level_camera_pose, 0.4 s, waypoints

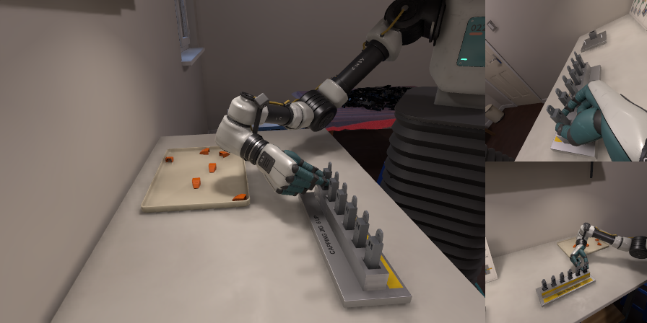R 155 296 509, 91 41 1, 2 -1 -100, 5, tips 16 32 124, 16 60 126, 7 45 63, -10 43 56, -22 42 51. Base. Camera 366, -2 44 90, 100 4 0
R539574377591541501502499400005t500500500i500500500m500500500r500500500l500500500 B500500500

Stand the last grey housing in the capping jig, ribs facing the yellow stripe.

Rt500499500i500501500l501499501
